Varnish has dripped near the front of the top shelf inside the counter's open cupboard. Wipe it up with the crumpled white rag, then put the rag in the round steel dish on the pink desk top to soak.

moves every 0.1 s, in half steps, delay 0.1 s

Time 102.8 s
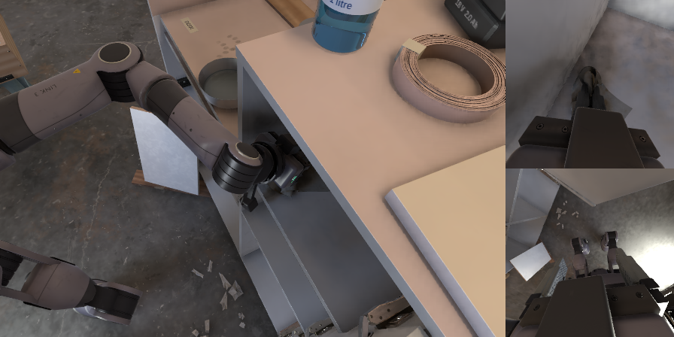C560 R439598224501600501469501405094e411562159 L531627332562559551564500423008e444596354

L533512470
L511512487
L490512513
L475512531
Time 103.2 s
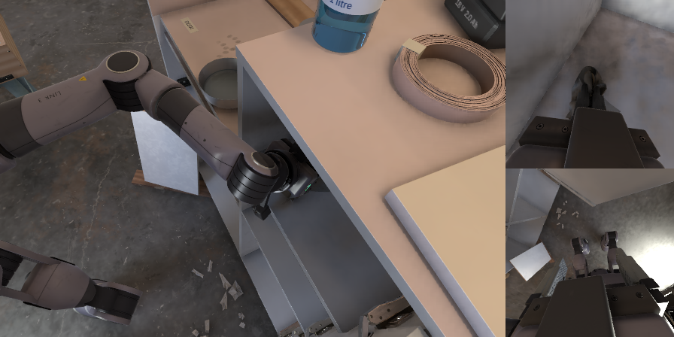C560 R439598224501600501469501405094e411562159 L535627329563559551564500423008e448597349

L469512531
L482512508
L499512480
L517512455
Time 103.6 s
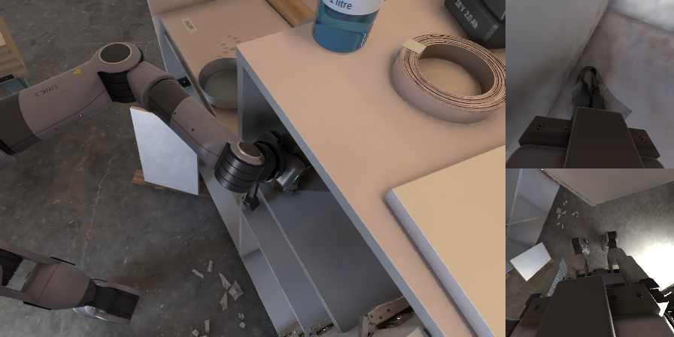C560 R439598224501600501469501405094e411562159 L531627333562559552564500423008e444597354

L529512436
L531512422
L527512414
L518512438
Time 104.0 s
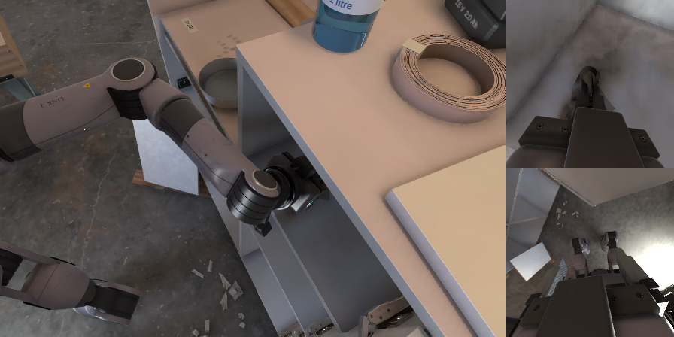C560 R439598224501600501469501405094e411562159 L536627319562559552564500424008e451597344

L506512472
hold
hold
hold
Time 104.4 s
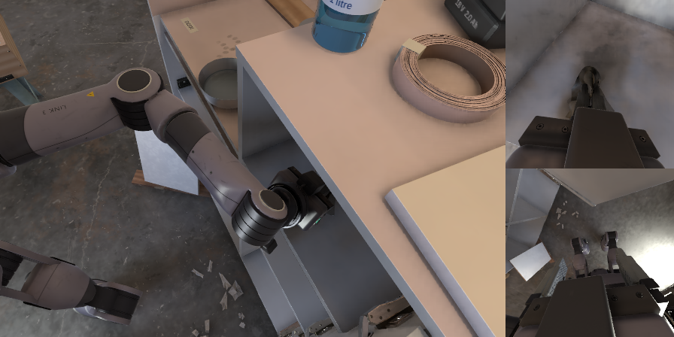C560 R439598224501600501469501405094e411562159 L538627314562559552564500423008e455597338

hold
L492486499
L480468496
L467446498497502501500
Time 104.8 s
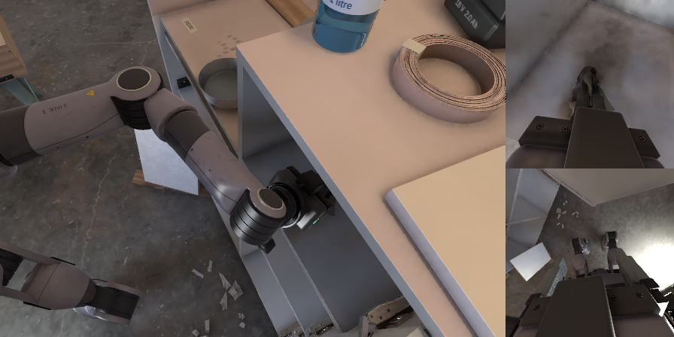C560 R440598224501600501469501405094e411562159 L536625314562559552564500423008e454596339

L450440496499506502500
L429452494498514506500
L411472491494522509500
L402484492494526509500
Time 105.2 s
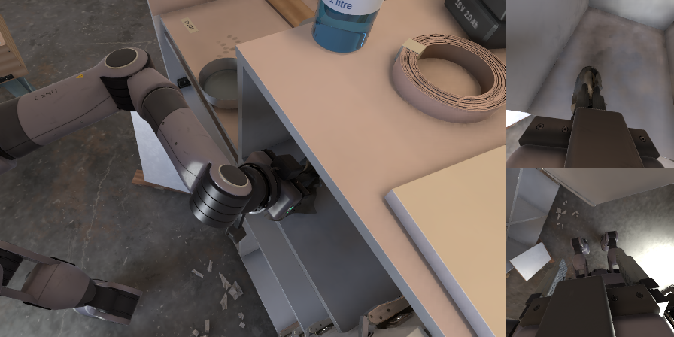C560 R439598224501600501469501405094e411562159 L523615313564562545557500418008e450592346

L400488493496528509500
L398490497496530511500
L401490506493530512500
L407492530492524514500
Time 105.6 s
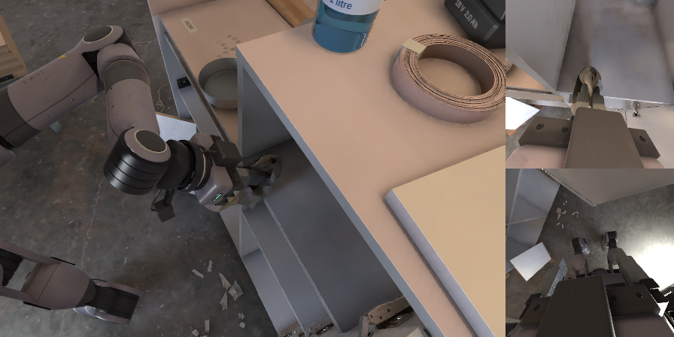C560 R439598224501600501469501405094e411562159 L501612312568568528538500408008e439592359

L417494553493516517500
L431496572495512517500
L445498586495508517500
L457498595494502515500
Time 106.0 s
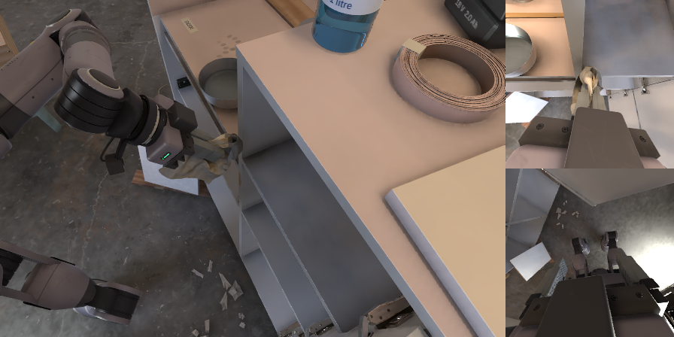C560 R439598224501600501469501405094e411562159 L485611324562576518527500404008e420593372

L465498600496498511500
L477500603499496508500e420520514
L490502603500492504500e439518508
L509502604501488498500e455514504
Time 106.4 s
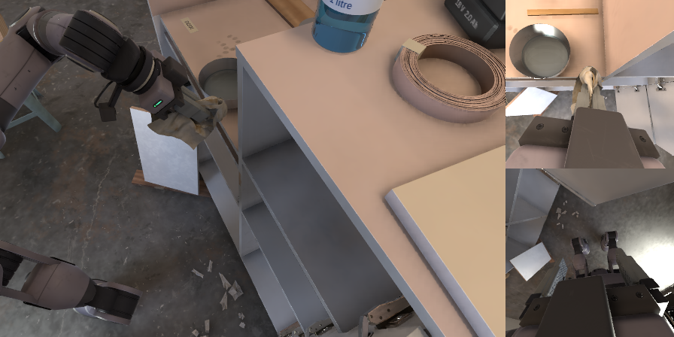C560 R439598224501600501469501405094e411562159 L478611346556581517529500404008e399597378

L526500603503488493500
L541500600506488491500
L549500594506488490500
L552500591507488488500
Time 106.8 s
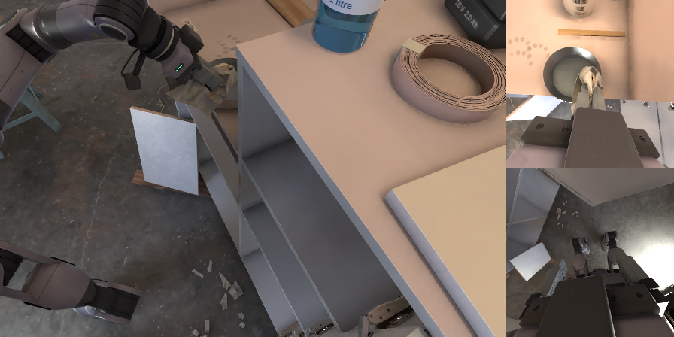C560 R439598224501600501469501405094e411562159 L485611368558578523537500407008e392598379

L549500584507490488500
Re501500498 L538498567504492489500e513502499
L529498546503494493500
L517498522
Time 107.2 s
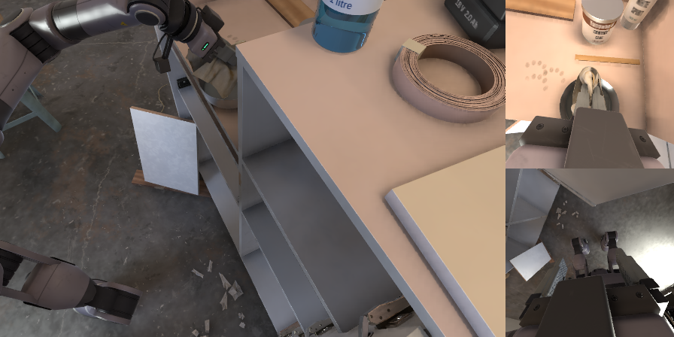C560 R439598224501600501469501405094e411562159 L494611384562573530544499410008e394598379

L506500507503498499500
hold
hold
hold
